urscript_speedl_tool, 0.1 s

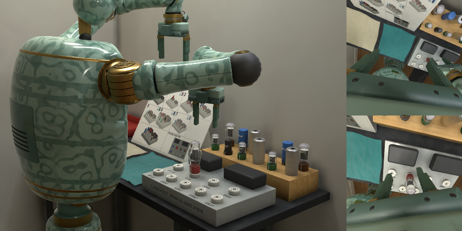R 106 406 1558, -1 100 5, 89 3 -46, 56. L 0 209 1749, 1 100 0, 72 0 -69, 110. Base. Camera 624, 0 24 97, 100 0 0

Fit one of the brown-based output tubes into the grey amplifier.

speedl(in_tool([0.125, 0.018, 0.006, 0.05, -0.02, -0.62]), a=5) # right
rq_move(125) # right
speedl(in_tool([0.000, 0.000, 0.000, 0.00, 0.00, 0.00]), a=5) # left
rq_move(0) # left
set_base([0.000, 0.000, 0.00])
